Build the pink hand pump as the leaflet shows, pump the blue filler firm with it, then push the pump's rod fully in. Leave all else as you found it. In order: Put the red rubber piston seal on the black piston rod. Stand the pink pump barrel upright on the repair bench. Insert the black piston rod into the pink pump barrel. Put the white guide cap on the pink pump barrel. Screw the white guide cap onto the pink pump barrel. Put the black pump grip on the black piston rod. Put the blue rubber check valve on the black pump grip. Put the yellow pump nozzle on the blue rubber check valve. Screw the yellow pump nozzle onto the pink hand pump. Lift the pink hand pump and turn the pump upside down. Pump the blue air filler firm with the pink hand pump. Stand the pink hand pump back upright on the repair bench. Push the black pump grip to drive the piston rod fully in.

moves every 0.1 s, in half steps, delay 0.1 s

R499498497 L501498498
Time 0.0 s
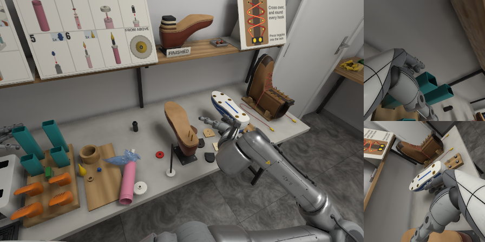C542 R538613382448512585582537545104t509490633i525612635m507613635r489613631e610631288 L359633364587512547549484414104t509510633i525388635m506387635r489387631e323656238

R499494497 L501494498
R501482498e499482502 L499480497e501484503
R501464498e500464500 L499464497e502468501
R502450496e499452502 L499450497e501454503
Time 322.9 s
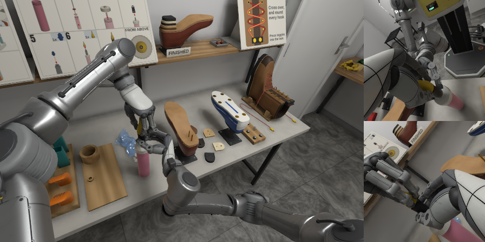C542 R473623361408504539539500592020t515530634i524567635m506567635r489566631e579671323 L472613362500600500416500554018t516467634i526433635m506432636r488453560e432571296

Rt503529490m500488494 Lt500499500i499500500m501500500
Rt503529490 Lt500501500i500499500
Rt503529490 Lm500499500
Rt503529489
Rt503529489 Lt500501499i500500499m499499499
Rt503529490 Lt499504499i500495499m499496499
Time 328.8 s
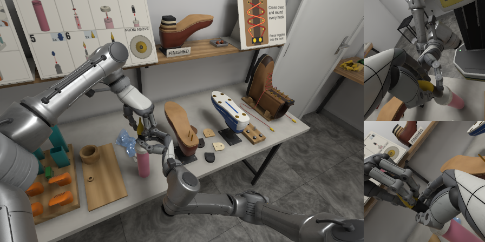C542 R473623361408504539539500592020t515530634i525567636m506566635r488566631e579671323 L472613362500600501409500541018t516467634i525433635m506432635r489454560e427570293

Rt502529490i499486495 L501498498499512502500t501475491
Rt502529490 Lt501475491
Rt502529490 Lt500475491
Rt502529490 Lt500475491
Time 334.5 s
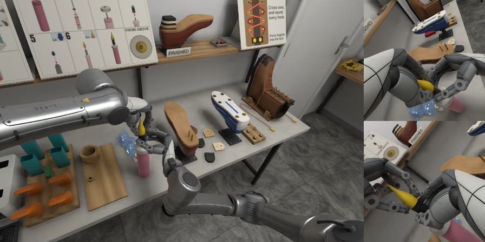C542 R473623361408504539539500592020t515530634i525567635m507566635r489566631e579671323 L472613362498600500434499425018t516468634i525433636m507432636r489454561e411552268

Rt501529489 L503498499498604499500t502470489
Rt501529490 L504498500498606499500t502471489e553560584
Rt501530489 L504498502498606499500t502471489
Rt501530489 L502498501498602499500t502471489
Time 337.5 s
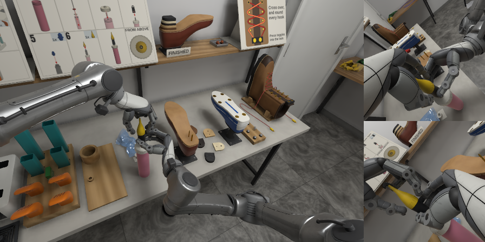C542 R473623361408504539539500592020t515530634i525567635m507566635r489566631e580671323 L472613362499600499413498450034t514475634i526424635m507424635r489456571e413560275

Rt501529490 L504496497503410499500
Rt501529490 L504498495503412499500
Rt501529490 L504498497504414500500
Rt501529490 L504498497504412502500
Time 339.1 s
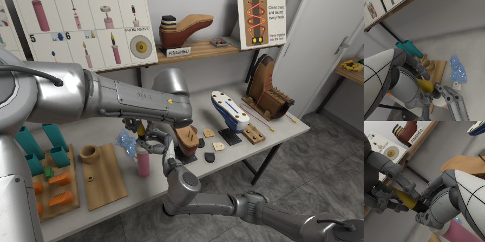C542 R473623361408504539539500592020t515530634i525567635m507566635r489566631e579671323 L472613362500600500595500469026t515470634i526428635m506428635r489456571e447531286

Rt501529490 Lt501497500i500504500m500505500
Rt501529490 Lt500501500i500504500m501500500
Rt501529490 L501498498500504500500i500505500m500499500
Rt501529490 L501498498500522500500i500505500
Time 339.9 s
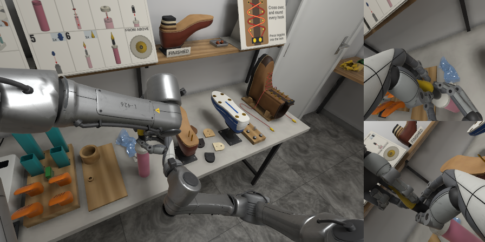C542 R473623361408504539539500592020t515530634i525567635m507566635r489566631e580671323 L472613362499600499576500435020t515468634i525433635m507431635r489456570e440531282

Rt501529489 L498498495501604498500t502479493i499511496m499511495r500500497
Rt501529489 L499498497501604498500t502476492i498512496m499512495r500500497e420534449
Rt501529490 L499498497502604496500t502474490i498513495m500514494r500500497
Rt501529490r500496499 L499498497502598496500t502474490m500513494r500499497
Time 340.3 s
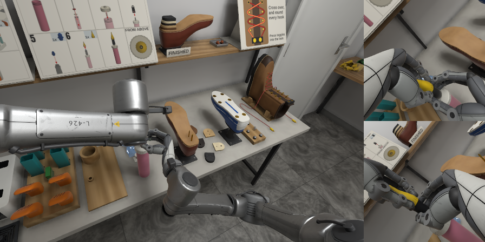C542 R473623361408504539539500592020t515530634i525567635m507566635r489566631e579671323 L472613362498600499512499401018t516467634i526434635m506432635r489456566e423536271

Rt501529490 L499498497502592496500t502474490r500499497
Rt501529490 L500496500501586498500t502475491r500499497e474540499
Rt501529489 L502496501501584498500t502475491r500499497e462584515
Rt501529489 L500498500499586497500t502475491e465608532
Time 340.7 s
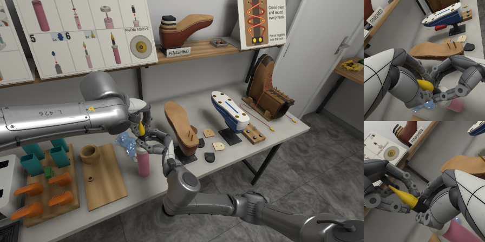C542 R473623361408504539539500592020t515530634i525567635m507566635r488566631e579671323 L472613361499600500449499414018t516467634i527434635m507432635r489455562e415542266

Rt501529489 L498498499499594497500t502474491i497512496r500499499
Rt501529490 L500498500499602497500t502475491
Rt501529490 L504496500499604497500t501475491
Rt501529490 L504496500498606499500t501475491e560554585
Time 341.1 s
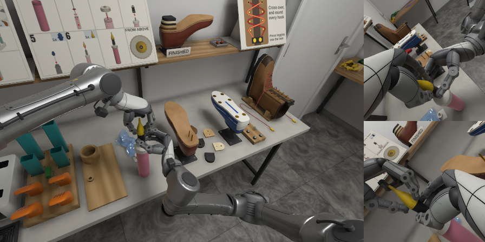C542 R473623361408504539539500592020t515530634i525567635m507566635r488566631e579671323 L471613362499600500406499465018t516467634i526433635m507432635r489454561e411562274

Rt501529490m499489496 L502498501498606499500t501475491
Rt502530490 L502496501498602499500t501475491
Rt502530490 L503498499498586499500t501475491e586506571
Rt502530489 L504498497499564502500t501475491i498514495
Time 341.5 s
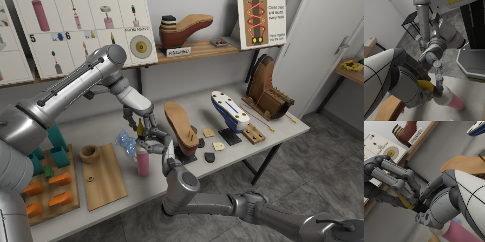C542 R473623362408504540540500592020t515529635i525566635m507566634r488565631e579671323 L471613362501600500407501536018t516467634i526432635m506432635r489454561e424571290

Rt502531489i498488496 L504496497499536502500t501475491i498515495
Rt502531489m499491496 Lt501475491
Rt502531489 Lt501475491
Rt502531489 Lt500475491
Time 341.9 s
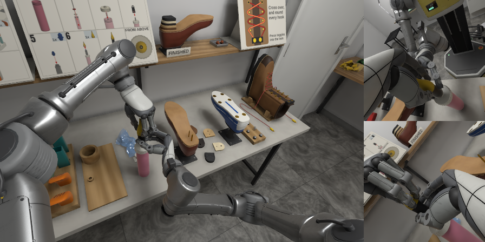C542 R473623361408504539539500592020t515529635i524566635m506565634r488565631e579671323 L472614362501600500416501555018t516467634i526432635m506433635r489454561e432570296

Rt502531489 Lt500475491
Rt502531489m500491497 Lt500475491
Rt502531489 Lt500475491m500511495
Rt502531489 Lt500475491
Rt502531489 Lt500475491
Rt502531489 Lt500475491
Rt502531489 Lt500475491
Rt502531489 Lt500475491
Rt502531489 L502496496500508500500t500475491
Rt502531488 L502496496500518500500t500475491
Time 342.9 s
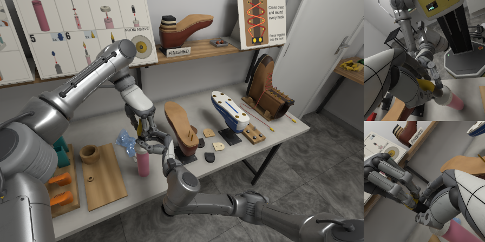C542 R473623361408504539539500592020t515529635i524566635m506565634r488565631e579671323 L472613362500600500416500555018t516467634i526432635m506433635r489454561e433570296

Rt502531489 L501496498502528501500t499475491
Rt501531489 L501496498502532501500t499475491
Rt501531489 L502496496499534502500t499476491i497516494
Rt502531489 L502496496499532502500t499476491i497517494e541492521
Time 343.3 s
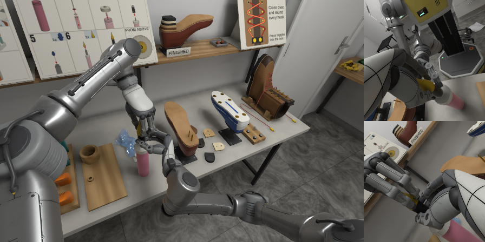C542 R473623361408504539539500592021t515529635i524566635m506565634r488565631e579671323 L472613362500600500426500568018t516466634i526431636m506434635r489454561e436571299

Rt502532488m500492497 L502496496500528500500t499476491e538480518
Rt502532489i499490497 L500496496500524500500t499476491m500508496e536472512
Rt502532489 L499496497501516503500t499476491m500507497
Rt502532489 L499496497501508503500t499476491
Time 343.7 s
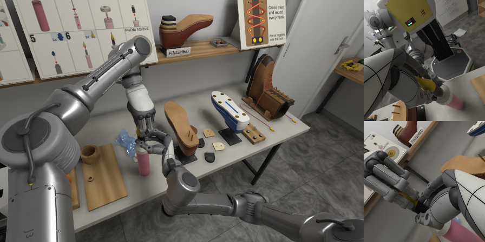C542 R473623361408504539539500592021t515528635i524565635m507565634r488565631e579671323 L472613362501600500441501581016t516466633i526430636m506436634r489454561e443567301

Rt502532488 Lt498476491i497519493
Rt502532488 Lt498476491
Rt502532488 Lt498476491
Rt502532488 Lt498476491
Rt502532488 Lt498476491
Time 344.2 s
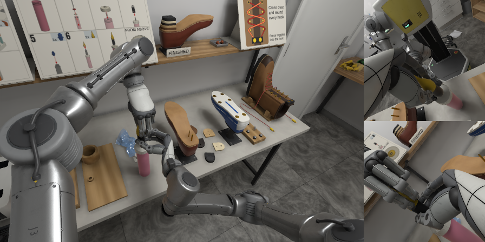C542 R473623361408504539539500592021t515528635i524565635m507565634r488565631e579671323 L472613362500600500443500582016t516466633i525430636m506436634r489454561e444566302

Rt502532488 Lt498476491
R501498498500500500500t502532488 Lt497476491m500506497
Rt502532488 Lt497476491
Rt502532488 Lt497476491
Rt502532488 Lt497476491
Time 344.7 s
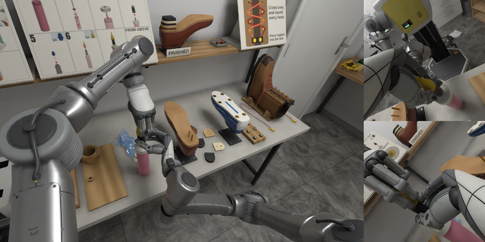C542 R473623361408504540540500592020t515528635i524565635m507565634r488565631e578671323 L472613362500600500443500582016t516466633i525430636m506436634r489454561e444566302

Rt502532488 Lt497476491
Rt500517496i500495499m500496499r500499500 Lt498488496i499510497m500503499
Rt500500501i500499500m500499500r500499500 Lt500499500i500501500m500501500
Rt500499500i500501500m500501500r500501500 Lt500501500i500499500m500499500
hold
Rt500501499i500502500m500502500r500502500 Lt500501500i500500499m500499500
Rt500501499i500502500r500502500 Li500499500m500498500
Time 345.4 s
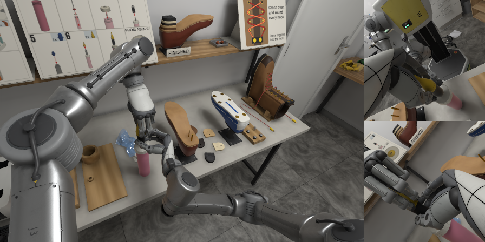C542 R473623361408504539539500592025t514525635i525566635m507566634r488566631e579671323 L472613362499600500444500583020t516468634i525428636m506435634r489454561e444566302

Rt500497499i500505500m500505500r500505500 Lt499505500i500496500m500494500
Rt499496499i500508500m500509500r500510500 Lt499507500i500494500m500488500r500502505
Rt500497499i500508500 Lt499505500i500496499m501489500r500503507
Rt500501500m500505501 Li500499500m501494501r500503507
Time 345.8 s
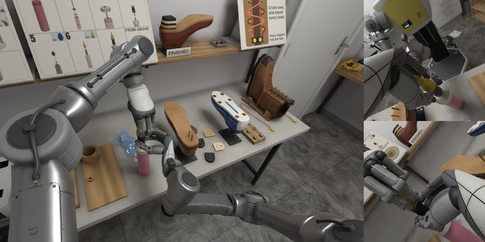C542 R473623361408504539539500592032t514523634i525571635m507571634r488571631e579671323 L472613362499600500444500583029t515472634i525424636m506429634r489454562e444566302

Li500501500m501499501r500501506
hold
Rt500497500i500504500m500504500r500504500 L500494496
Rt499494500i500508500m500508500r500508500 L500488496e512490503
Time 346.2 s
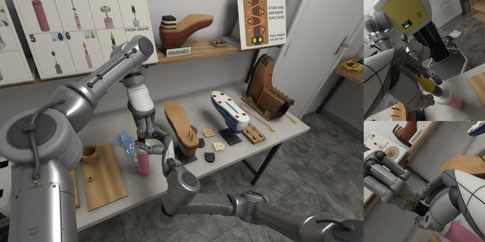C542 R473623361408504539539500592036t514524634i525576635m507576635r488577631e579671323 L472613362499600500444500583035t515474634i525423636m507423635r489457570e444566302

Rt498490500i500510500m500511500r500510500 L500478496r500500501e518476504
Rt498489500i500511500m500511500r500511500 L501464498e528464502
Rt498489500i500511500m500511500r500511500 L502452496e539448501
Rt498490499i500510500m500510500r500510500 L502446496500500500500e564430501
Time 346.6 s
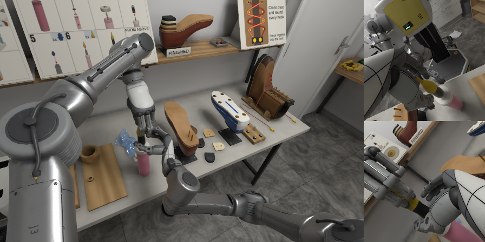C542 R473623361408504539539500592056t513515634i525587635m507587635r488587631e579671323 L472609362500600500444500583034t515474634i525424636m507423635r489457571e446561301

L502446496e587424503
L502458496e586444505
Rt500499500 L501478498e553480505
L499494497e523504508
